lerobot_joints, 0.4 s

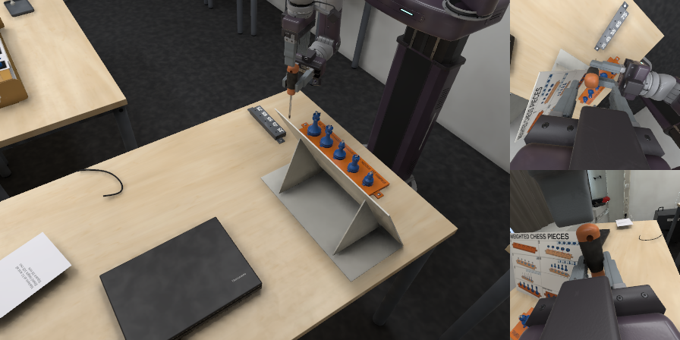R joints -25 56 54 80 2 -93 0, 499 10 254, 91 40 -12, 40 -92 0, 32. L joints -23 40 15 80 0 45 -43, 494 11 347, -1 1 -100, -91 -41 0, 59. Torso joints 871. Base. Camera 1100 761 942, -36 -56 -75, -85 53 0
{"right_j1.pos": -25.2, "right_j2.pos": 56.2, "right_j3.pos": 53.9, "right_j4.pos": 79.5, "right_j5.pos": 1.6, "right_j6.pos": -92.6, "right_j7.pos": 0.0, "right_grip.pos": 34, "left_j1.pos": -22.6, "left_j2.pos": 40.0, "left_j3.pos": 15.0, "left_j4.pos": 79.8, "left_j5.pos": -0.4, "left_j6.pos": 45.5, "left_j7.pos": -42.9, "left_grip.pos": 63, "t1.pos": 870.8, "forward.pos": 0.0, "left.pos": 0.0, "turn_left.pos": 0.0}

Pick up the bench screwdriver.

{"right_j1.pos": -25.7, "right_j2.pos": 57.6, "right_j3.pos": 54.1, "right_j4.pos": 78.0, "right_j5.pos": 1.0, "right_j6.pos": -94.5, "right_j7.pos": 0.2, "right_grip.pos": 23, "left_j1.pos": -22.6, "left_j2.pos": 40.0, "left_j3.pos": 15.0, "left_j4.pos": 79.9, "left_j5.pos": -0.3, "left_j6.pos": 45.5, "left_j7.pos": -42.9, "left_grip.pos": 63, "t1.pos": 870.8, "forward.pos": 0.0, "left.pos": 0.3, "turn_left.pos": 0.0}
